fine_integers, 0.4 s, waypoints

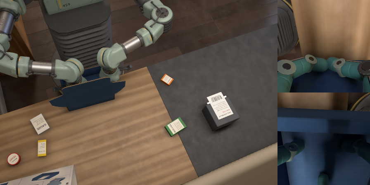R 487 -117 858, 0 1 -100, -85 53 1, 65, tips 0 -41 147, 34 19 146, -37 20 147. L 488 34 863, 0 0 -100, 90 44 0, 7, tips 0 12 143, 6 2 138, -13 -8 145. Base. Camera 1010 -113 2024, -34 20 -92, 37 93 6
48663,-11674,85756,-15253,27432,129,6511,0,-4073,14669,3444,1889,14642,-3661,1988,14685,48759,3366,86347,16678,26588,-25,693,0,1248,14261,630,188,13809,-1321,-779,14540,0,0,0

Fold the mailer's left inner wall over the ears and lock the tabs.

48385,-11799,84406,-15255,27477,7,8133,0,-4304,14685,4928,3318,14846,-3758,1782,14758,48969,3422,86717,16739,26566,43,889,0,1252,14214,799,96,13794,-1313,-828,14496,-2,-18,-12
